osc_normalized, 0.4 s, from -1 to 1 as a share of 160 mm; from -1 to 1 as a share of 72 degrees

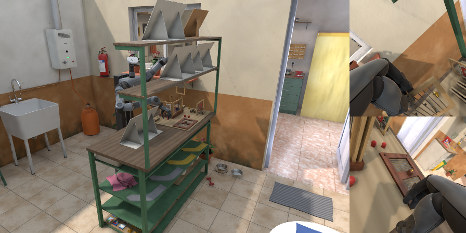R 590 -123 995, 0 -1 -100, 84 55 0, 37, tips 17 20 124, 26 73 125, 6 73 125, -13 40 67. L 519 306 1278, 3 7 -100, -16 -98 -7, 0, tips 17 -37 123, 24 -54 125, 6 -54 124, -13 -42 56. Base. Camera 1816 -1952 1857, -49 80 -36, 85 52 0

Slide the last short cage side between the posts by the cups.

[0.000, 0.000, 0.000, 0.000, 0.000, 0.000, 0.24, 0.000, 0.000, 0.000, 0.000, 0.000, 0.000, 0.000, 0.000, 0.000, 0.000, 0.000, 0.000, -0.244, -0.113, -0.014, -0.001, -0.003, 0.150, 1.00, 0.000, 0.000, 0.000, 0.000, 0.000, 0.000, 0.000, 0.000, 0.000, 0.000, 0.000, 0.000, 0.000, 0.000, 0.000]
